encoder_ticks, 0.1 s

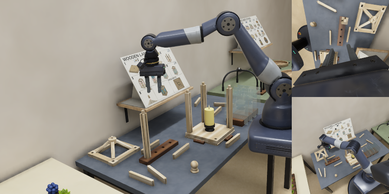R joints -21 42 52 0 86 99, 581 195 1060, 0 -1 -100, 98 19 0, 42. Torso joints 494. Base. Camera -58 1351 1462, 49 -82 -31, -87 -48 -9
1814,2528,2639,2045,3026,3180,42,494,0,0,2048

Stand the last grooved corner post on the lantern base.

1765,2610,2496,2049,3084,3410,42,494,0,0,2048
